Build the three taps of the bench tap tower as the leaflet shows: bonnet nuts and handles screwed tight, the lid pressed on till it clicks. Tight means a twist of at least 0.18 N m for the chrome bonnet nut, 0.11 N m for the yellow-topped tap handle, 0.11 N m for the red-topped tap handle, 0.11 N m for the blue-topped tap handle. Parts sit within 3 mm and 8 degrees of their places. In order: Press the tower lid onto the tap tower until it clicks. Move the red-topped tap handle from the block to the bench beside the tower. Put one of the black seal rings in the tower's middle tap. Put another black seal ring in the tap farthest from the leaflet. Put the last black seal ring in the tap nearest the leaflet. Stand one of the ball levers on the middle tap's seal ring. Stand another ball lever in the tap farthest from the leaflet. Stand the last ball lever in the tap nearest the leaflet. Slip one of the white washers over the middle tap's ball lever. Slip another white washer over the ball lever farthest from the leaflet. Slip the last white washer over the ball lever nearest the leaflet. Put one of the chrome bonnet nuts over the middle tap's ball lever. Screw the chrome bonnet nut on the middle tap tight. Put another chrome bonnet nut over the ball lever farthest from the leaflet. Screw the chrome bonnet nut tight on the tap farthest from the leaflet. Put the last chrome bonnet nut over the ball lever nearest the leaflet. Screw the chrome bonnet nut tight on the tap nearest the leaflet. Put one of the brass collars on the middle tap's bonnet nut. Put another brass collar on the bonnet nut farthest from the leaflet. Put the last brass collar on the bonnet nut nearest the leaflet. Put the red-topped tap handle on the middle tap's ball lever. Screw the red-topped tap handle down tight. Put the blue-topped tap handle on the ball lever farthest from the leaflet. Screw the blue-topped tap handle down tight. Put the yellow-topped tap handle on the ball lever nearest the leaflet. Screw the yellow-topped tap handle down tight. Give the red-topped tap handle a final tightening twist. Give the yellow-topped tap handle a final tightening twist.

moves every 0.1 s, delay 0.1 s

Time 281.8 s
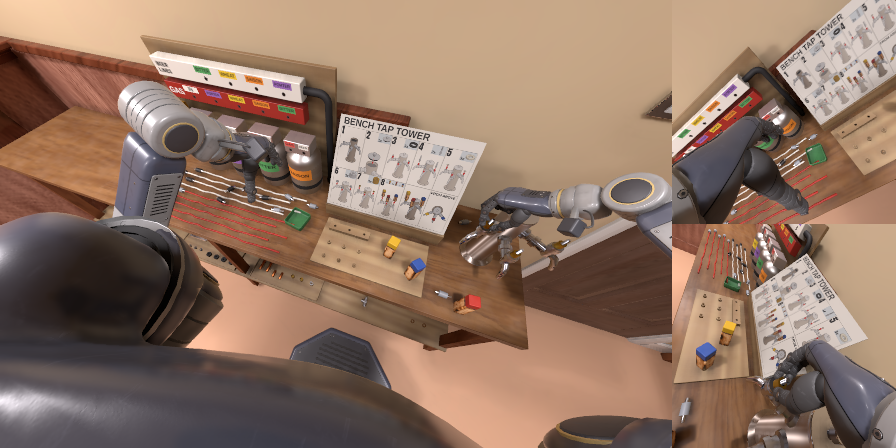C558 R600619327494600498442498582008t515535624i524559625m506558625r490543556l478542551e629560232 L461592340500600500466500406096t515512623i521394624m504394625r487393622l472396602e403597295

R500500499
R500501499
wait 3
Rt500505499i499496499m500498500
Rt500499500i500499500m500499500
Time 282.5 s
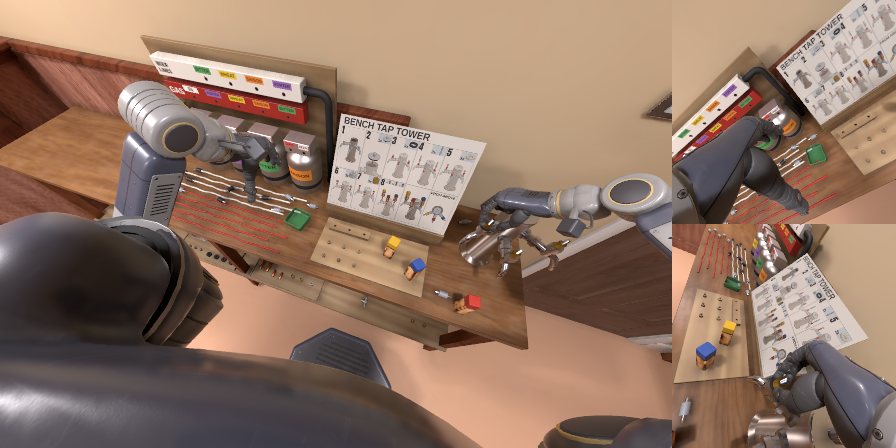C558 R600620327494600498442498582008t515535624i524559626m506558625r490543556l478542551e629561232 L461592340500600500466500406096t515512623i521394624m504394625r487393622l472396602e403597296

Rt500499500i500501500m500502500
Rt500498500i500503500m500503500
R500500499t500497500i500504500m500505500
Rt500492500i500509500m500508500r500499502l500499501
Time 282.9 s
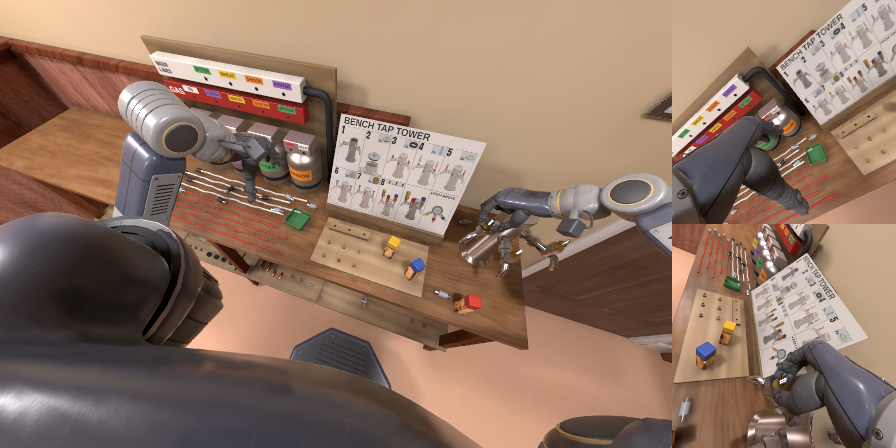C558 R600620327494600498442498582013t515533624i525561626m506561625r490543556l478542551e629561231 L461592340500600500466500406096t515512623i521394624m504394625r487393622l472396602e403597295

Rm500507500r500497503l500499504
Ri499505500r500498506l500499503
Rr500499504l501499505
Rr500500503l500500503
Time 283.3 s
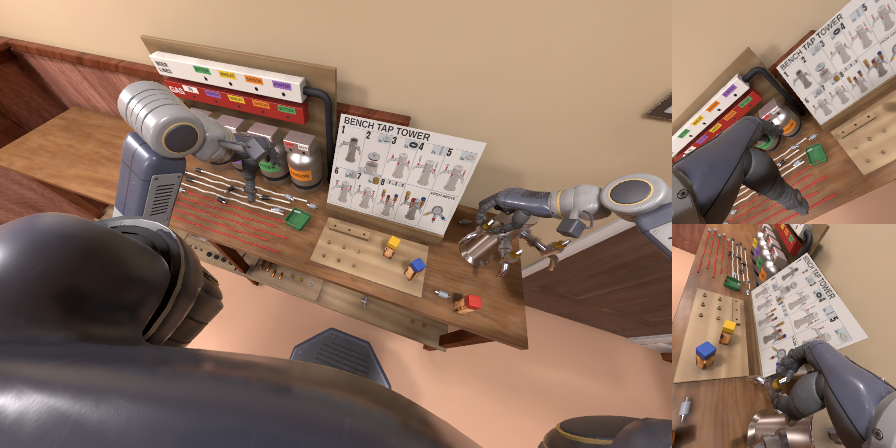C558 R600620327494600498442498582028t515525624i524569626m506568625r490540561l478540554e629561231 L461592340500600500466500406096t515512623i521394624m504394625r487393622l472396602e403597295

Rr500500502l500500503
Rr500500502
Rr500500502
Rr500500502l501500501
Rr500500502
Rl500499501
